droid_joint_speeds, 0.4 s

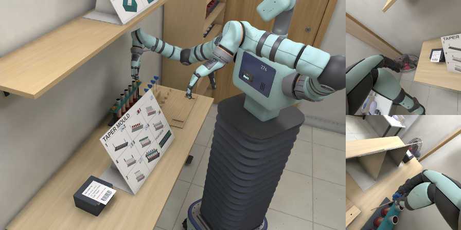R joints 12 51 26 89 118 -122 -7, 392 -496 271, -1 0 -100, 71 70 -1, 1, tips 12 33 105, 20 46 106, 6 48 105. L joints 123 64 -86 109 122 -95 101, 439 113 552, 0 0 -100, -100 0 0, 81, tips 13 10 103, 18 -89 104, 3 -90 105. Torso joints 431. Base. Camera 949 743 1067, -43 -67 -61, -86 51 5

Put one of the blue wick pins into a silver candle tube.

[0.58, 0.05, -0.19, -0.46, -0.37, 0.20, 0.08, 1.00, 0.000, 0.000, 0.000, 0.000, 0.000, 0.000, 0.000, 0.000, 0.000, 0.01, 0.00, 0.00, 0.00, 0.01, -0.01, 0.00, 0.00, 0.000, 0.000, 0.000, 0.000, 0.000, 0.000, 0.000, 0.000, 0.000, -0.003, 0.000, 0.000, 0.000]
